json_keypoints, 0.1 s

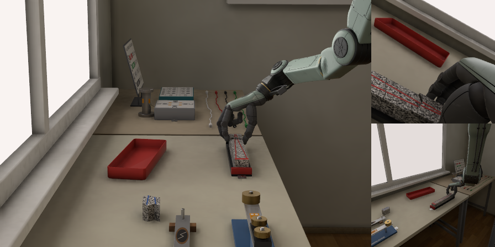R 311 -469 45, 21 11 -97, 92 -35 16, 35, tips 19 27 149, 31 81 150, 8 82 150, -13 52 67. Base. Camera 1089 1309 544, -31 -92 -23, -95 32 1
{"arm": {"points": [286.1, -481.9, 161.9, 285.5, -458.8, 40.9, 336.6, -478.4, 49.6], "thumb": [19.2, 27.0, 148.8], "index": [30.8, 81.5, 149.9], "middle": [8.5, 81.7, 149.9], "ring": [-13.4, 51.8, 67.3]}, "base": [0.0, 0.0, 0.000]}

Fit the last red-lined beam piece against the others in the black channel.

{"arm": {"points": [285.7, -481.6, 157.4, 291.8, -461.2, 37.5, 329.6, -475.7, 44.0], "thumb": [21.1, 44.9, 144.8], "index": [29.8, 72.9, 148.0], "middle": [7.9, 73.9, 147.6], "ring": [-13.4, 51.9, 67.3]}, "base": [-0.2, 0.0, 0.000]}
